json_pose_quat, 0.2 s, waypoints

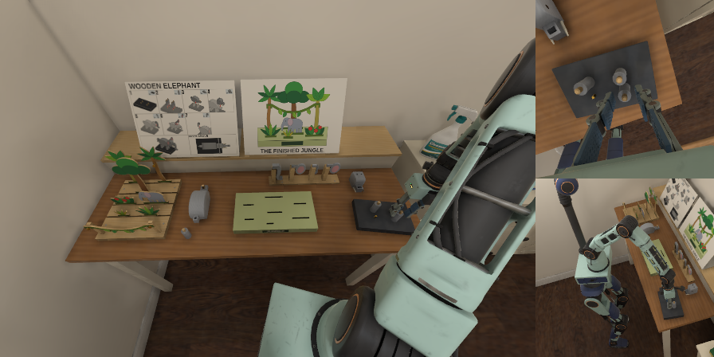R 473 -232 89, 1 0 -100, 14 -99 0, 40. Base. Camera -6 153 746, 61 15 -78, 24 -97 0
{"arm": {"position": [0.473, -0.232, 0.089], "rotation": [0.000, -0.998, -0.069, -0.005], "gripper": 0.040}, "base": [0.000, 0.000, 0.000]}

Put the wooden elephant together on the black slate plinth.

{"arm": {"position": [0.473, -0.231, 0.113], "rotation": [0.000, -0.998, -0.070, -0.005]}}
